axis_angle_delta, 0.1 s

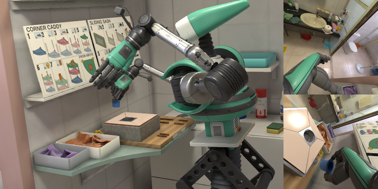R 609 -196 1025, 51 3 -86, 0 100 4, 26, tips 15 18 124, 15 74 126, 6 45 64, -10 42 58, -21 40 52. L 263 405 1287, 81 -13 -57, 12 -92 38, 96, tips 15 12 123, 21 -106 124, 4 -106 125, -13 -107 122, -28 -104 102. Base. Camera -465 1421 1472, 48 -85 -22, -87 -48 -7

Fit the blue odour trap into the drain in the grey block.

right position: -3.3 1.7 1.3; rotation: 0.80 -0.59 0.00 2.5; gripper: 1.1; thumb: 0.1 0.8 -0.1; index: 0.1 -0.8 -0.1; middle: 0.0 0.0 0.0; ring: 0.0 0.0 0.0; little: 0.0 0.0 0.0
left position: 0.0 0.0 0.0
base: 0.0 0.0 0.0
